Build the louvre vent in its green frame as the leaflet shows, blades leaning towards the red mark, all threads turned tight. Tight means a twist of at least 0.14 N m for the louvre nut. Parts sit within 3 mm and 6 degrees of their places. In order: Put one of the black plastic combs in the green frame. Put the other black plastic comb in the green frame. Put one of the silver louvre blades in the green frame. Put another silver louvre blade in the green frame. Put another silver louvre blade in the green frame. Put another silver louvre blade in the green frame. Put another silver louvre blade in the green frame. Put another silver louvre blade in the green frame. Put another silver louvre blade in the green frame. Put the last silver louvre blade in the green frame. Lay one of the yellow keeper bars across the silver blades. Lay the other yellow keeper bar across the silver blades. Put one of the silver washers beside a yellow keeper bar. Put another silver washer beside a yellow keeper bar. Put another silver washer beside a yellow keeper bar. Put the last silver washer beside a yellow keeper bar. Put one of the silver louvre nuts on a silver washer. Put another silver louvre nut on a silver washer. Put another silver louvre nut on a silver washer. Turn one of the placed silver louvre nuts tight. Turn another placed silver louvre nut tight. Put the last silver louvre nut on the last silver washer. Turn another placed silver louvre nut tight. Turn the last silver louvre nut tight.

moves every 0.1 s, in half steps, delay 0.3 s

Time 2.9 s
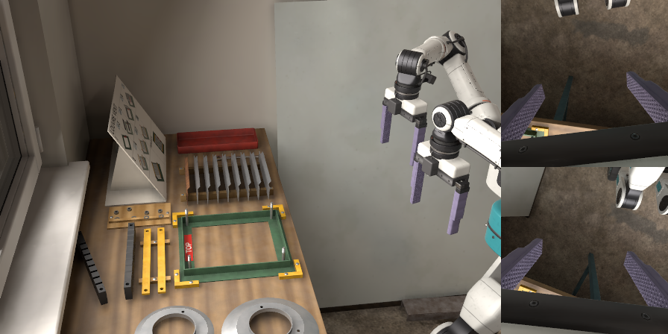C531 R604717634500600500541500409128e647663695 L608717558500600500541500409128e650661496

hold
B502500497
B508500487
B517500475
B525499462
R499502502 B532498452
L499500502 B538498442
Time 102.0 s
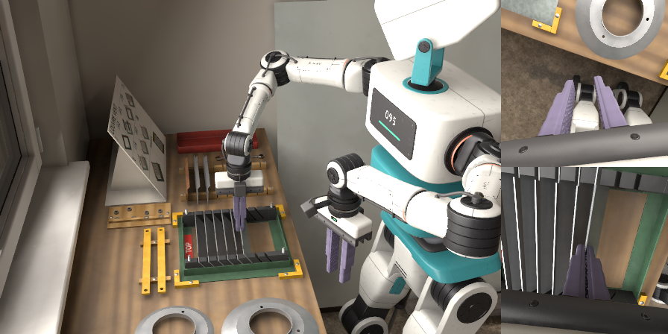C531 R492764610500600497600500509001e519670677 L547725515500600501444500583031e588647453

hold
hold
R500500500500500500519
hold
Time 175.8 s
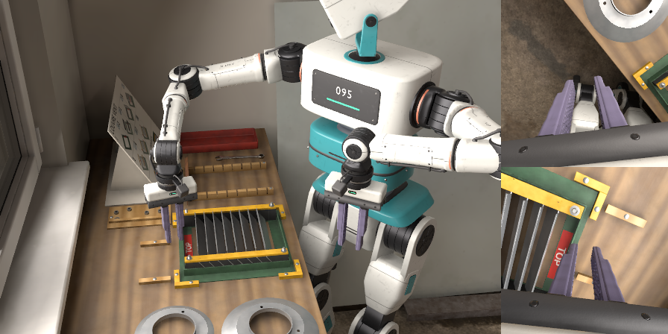C531 R443757594499600500405499468022e454673669 L557725542500600501410500544031e624647508

R411502590502508501500
R414504589502508501500e508494536
R414502589500508500500e504492524
R411502590499510502500e502498516
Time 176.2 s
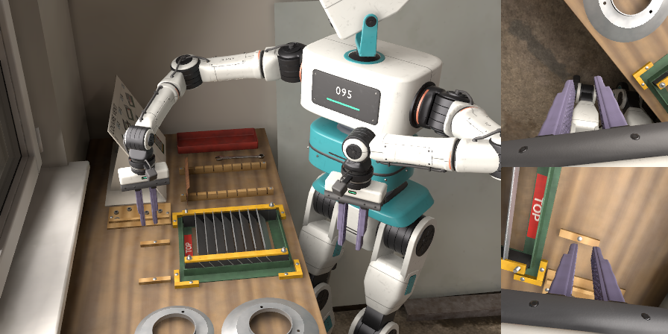C531 R423757614500600500403500474022e455672681 L557725542500600501410500544031e624647508

R422514580501510503500e503504507
R441534562502510501500
R466546535502510501500
R484544514501508503500
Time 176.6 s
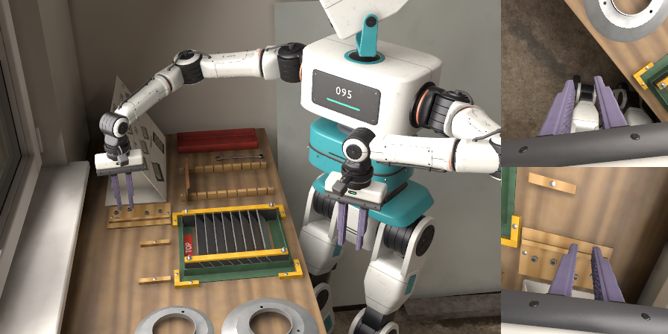C531 R403758633500600500402500481022e455672684 L557725542500600501410500544031e624646508

R497532501501504503500
hold
hold
R500500500
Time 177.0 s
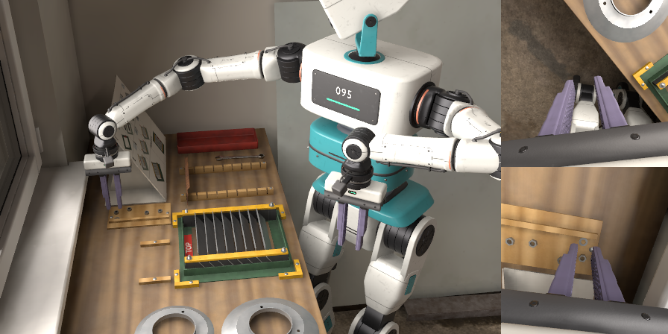C531 R397767640500600500401500487022e455676681 L557725542500600501410500544031e624646508

hold
R506506502500502500500
R515516503
R521522504
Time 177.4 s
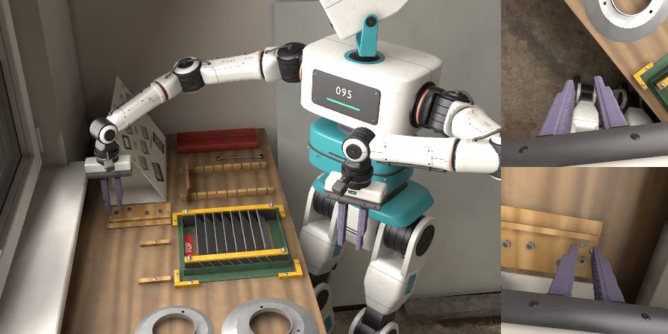C531 R397768640499600500401499487022e455676681 L557725542500600501410500544031e624646508

R521526504499500497500
R517526504
R511522502
R511514502
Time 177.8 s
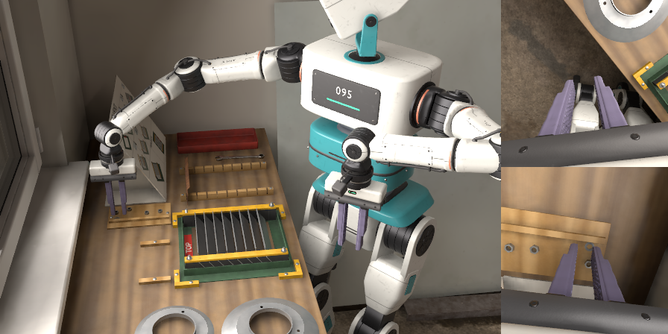C531 R401772641500600500401500488022e456677683 L557725542500600501410500544031e624647508

R517506504
R523504505
R522504507
R516494505
